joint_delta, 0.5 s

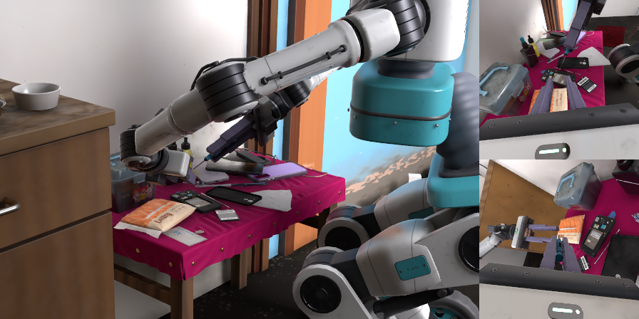R joints 45 51 -88 114 -6 -18 -46, 453 -20 133, 53 72 -44, 0 -51 -86, 13. L joints 68 38 -104 68 -24 49 -106, 495 68 98, -4 -85 -52, -100 5 0, 30. Torso joints 89. Base. Camera -95 1618 706, 27 -91 -32, -96 -29 2

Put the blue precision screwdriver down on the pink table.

R422495619370223813257487 L494517528538516535483500 B500500500
